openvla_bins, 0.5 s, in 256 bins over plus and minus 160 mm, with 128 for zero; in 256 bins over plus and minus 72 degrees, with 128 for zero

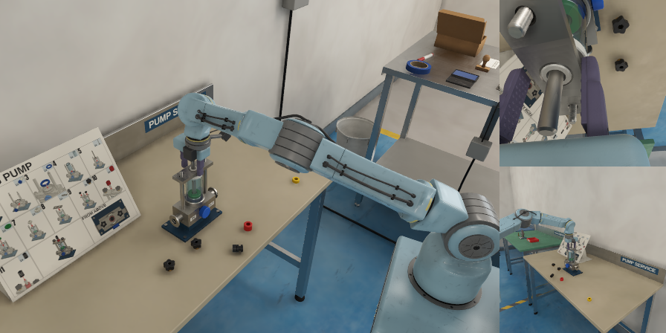R -144 11 1258, -5 80 59, 79 40 -47, 49. Base. Camera 1752, 5 -80 -59

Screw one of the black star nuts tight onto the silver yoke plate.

130 97 100 128 120 123 173 128 128 128
